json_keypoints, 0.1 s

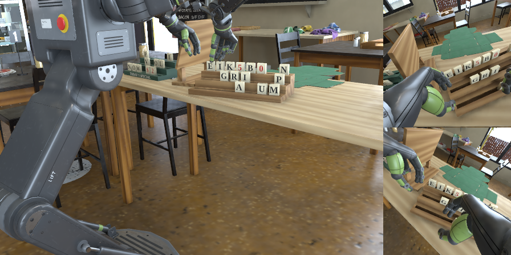R 489 -129 941, -5 34 -94, 99 14 0, 36, tips 15 21 124, 24 72 125, 7 71 126, -10 40 66, -21 39 60. L 536 16 950, 5 -33 -94, -99 -16 0, 31, tips 15 -24 124, 24 -69 125, 6 -70 125, -10 -40 66, -21 -39 60. Base. Camera -610 -936 1127, 72 62 -32, 64 -77 -4
{"right": {"points": [494.7, -170.0, 1053.9, 461.2, -133.5, 941.1, 516.2, -125.5, 941.0], "thumb": [14.9, 21.1, 124.3], "index": [23.9, 72.1, 125.2], "middle": [6.5, 71.3, 125.6], "ring": [-9.7, 40.4, 66.1], "little": [-21.4, 38.7, 59.7]}, "left": {"points": [529.6, 56.0, 1063.3, 510.9, 12.5, 950.2, 560.9, 20.4, 950.2], "thumb": [14.7, -23.9, 124.2], "index": [24.0, -69.3, 125.1], "middle": [6.1, -69.7, 125.2], "ring": [-9.7, -40.2, 65.9], "little": [-21.5, -38.8, 59.6]}, "base": [0.0, 0.0, 0.000]}

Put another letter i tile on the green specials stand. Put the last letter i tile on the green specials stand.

{"right": {"points": [542.9, -187.9, 1051.7, 510.2, -151.1, 939.0, 562.9, -143.3, 938.9], "thumb": [14.9, 24.2, 123.8], "index": [23.9, 70.6, 125.2], "middle": [6.5, 69.9, 125.6], "ring": [-9.7, 40.5, 66.2], "little": [-21.2, 38.6, 59.7]}, "left": {"points": [572.2, 38.7, 1067.2, 553.7, -4.9, 954.1, 604.1, 3.0, 954.3], "thumb": [14.5, -23.7, 124.1], "index": [24.1, -69.4, 125.1], "middle": [6.0, -70.3, 125.4], "ring": [-9.8, -40.1, 66.0], "little": [-21.3, -38.8, 59.7]}}
